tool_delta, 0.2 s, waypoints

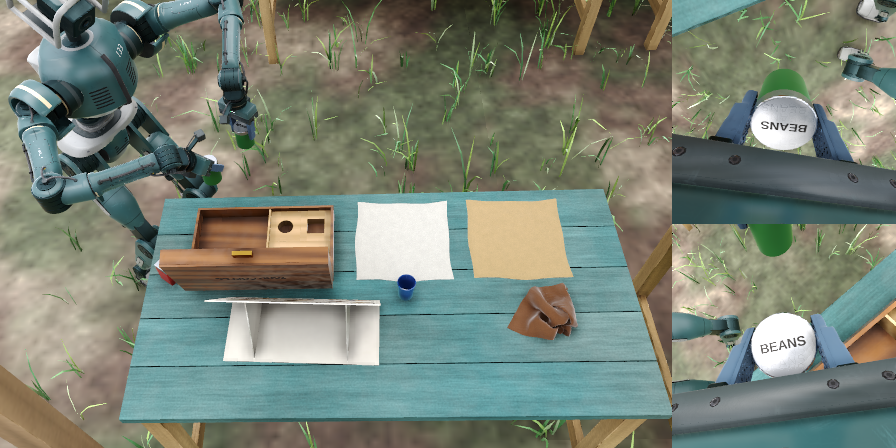R -431 1367 1199, 32 76 56, 86 0 -50, 56. L -347 1373 1332, 0 100 1, -86 0 51, 56. Base. Camera 1558, -4 82 58, 100 4 0

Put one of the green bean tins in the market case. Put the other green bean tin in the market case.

R500500500500500500492 L500500500500500500492 B503504495
